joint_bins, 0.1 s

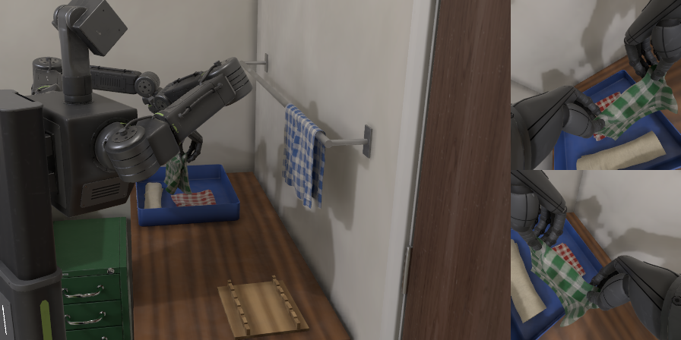R joints 114 -3 -108 98 84 -69 113, 437 142 213, -19 17 -97, 97 -12 -21, 1, tips 13 33 103, 18 46 105, 3 47 104, -10 43 103, -23 44 92. L joints 119 71 -119 117 94 -58 27, 465 259 214, -25 -7 -97, -91 35 21, 1, tips 14 -35 103, 18 -48 105, 4 -50 105, -11 -44 102, -23 -46 92. Torso joints 702. Base. Camera -529 -1311 781, 61 72 -33, 76 -64 2

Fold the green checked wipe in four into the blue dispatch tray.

128 128 128 129 128 128 129 0 128 128 128 128 128 128 128 128 128 128 128 128 128 128 128 128 129 128 129 128 128 128 0 128 128 128 128 128 128 128 128 128 128 128 128 128 128 128 128 131 127 130
